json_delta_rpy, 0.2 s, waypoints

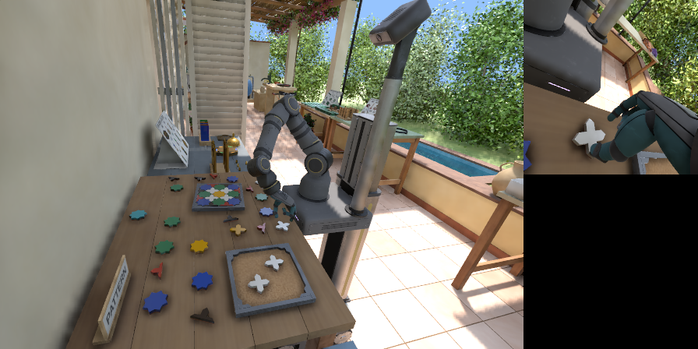R 263 181 50, 0 0 -100, -86 51 -1, 27, tips 13 12 105, 13 67 106, 5 37 62. Base. Camera 547 849 561, -24 -87 -43, -97 24 7

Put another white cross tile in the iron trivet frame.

{"arm": {"position": {"x": -0.1, "y": -0.6, "z": -10.9}, "rotation": {"roll": 0.0, "pitch": 0.0, "yaw": -0.1}, "thumb": {"thumb_x": 0.1, "thumb_y": 0.9, "thumb_z": 0.0}, "index": {"index_x": 0.0, "index_y": -0.1, "index_z": 0.0}, "middle": {"middle_x": 0.0, "middle_y": 0.0, "middle_z": 0.1}}, "base": {"forward": 0.2, "left": -0.4, "turn_left": -0.1}}
